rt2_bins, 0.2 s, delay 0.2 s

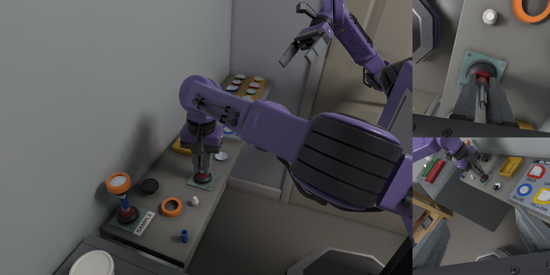R 354 -287 235, 47 73 -49, 61 -67 -43, 94. L 567 27 46, 1 0 -100, 100 -4 1, 18. Base. Camera 436 521 518, 19 -78 -59, -97 -23 -1

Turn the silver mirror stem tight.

0 128 128 128 128 128 128 0 128 128 128 129 129 45 222 128 128 128
